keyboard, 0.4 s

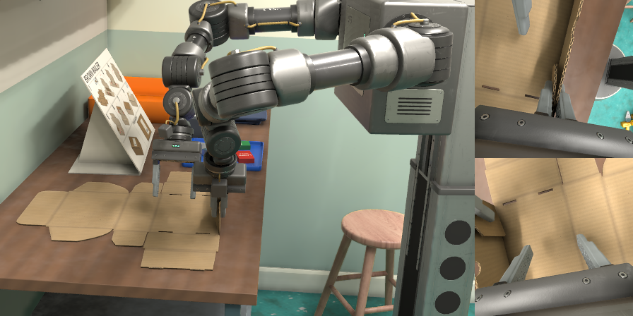R -124 602 1531, -3 91 -41, -100 0 6, 75. L -19 607 1445, 0 94 34, 100 0 1, 8. Base. Camera 653, 1 32 95, 100 -4 0

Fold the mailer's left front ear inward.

R> d32 f6 s20 i4 q7 L> d10 s6 q3 x3
